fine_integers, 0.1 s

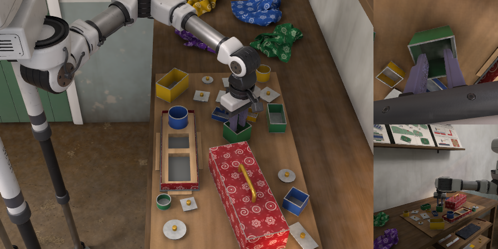R 726 59 69, 0 0 -100, -79 -61 0, 24. Base. Camera 553 -949 1037, 2 72 -69, 100 -2 0
72636,5868,6875,28141,-13889,-54,2404,0,0,0

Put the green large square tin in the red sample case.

72629,5869,6919,28155,-13885,-23,3604,-9,10,-1
